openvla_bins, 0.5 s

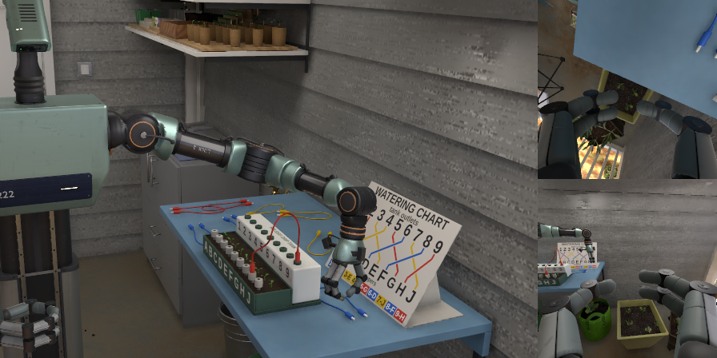R -333 222 1061, 95 -7 29, 30 22 -93, 28, tips 0 -23 130, 12 22 131, -12 22 131. L 177 282 1572, -12 98 13, 74 0 67, 23, tips 0 20 130, 12 -19 131, -12 -19 131. Base. Camera 842, 2 -96 -28

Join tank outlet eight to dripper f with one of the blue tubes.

128 128 128 128 128 128 57 128 128 128 128 128 128 128 128 128 152 153 218 147 182 125 46 128 128 128 128 128 128 128 128 128 128 128 128
